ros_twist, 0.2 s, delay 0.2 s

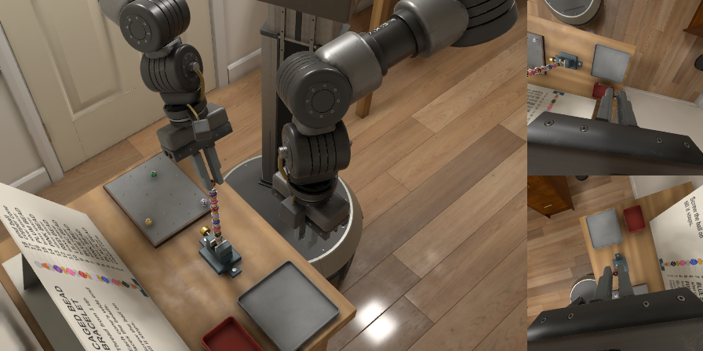R 555 87 255, 19 36 -91, 88 -47 0, 11. L 610 281 277, 0 -1 -100, 40 92 -1, 11. Base. Camera 1091 430 1045, -57 -26 -78, -41 91 0

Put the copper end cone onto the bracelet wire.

right_twist: {linear: {x: 0.001, y: 0.001, z: -0.017}, angular: {x: 0.00, y: 0.00, z: 0.00}}
right_gripper: {position: 0.007}
left_twist: {linear: {x: 0.000, y: 0.000, z: 0.000}, angular: {x: 0.00, y: 0.00, z: 0.00}}
left_gripper: {position: 0.000}
cmd_vel: {linear: {x: 0.000, y: 0.000}, angular: {z: 0.00}}
